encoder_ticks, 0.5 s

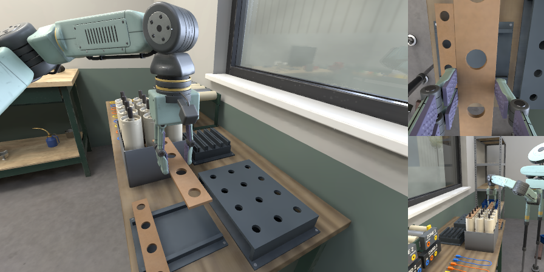R joints -23 111 71 118 62 96 40, 512 -259 172, 0 0 -100, 64 -77 0, 43. Torso joints 604. Base. Camera 181 -388 403, 88 18 -44, 22 -97 5
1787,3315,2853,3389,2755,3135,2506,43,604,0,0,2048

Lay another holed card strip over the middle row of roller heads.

1726,3336,2775,3251,2722,3259,2648,40,604,0,0,2048
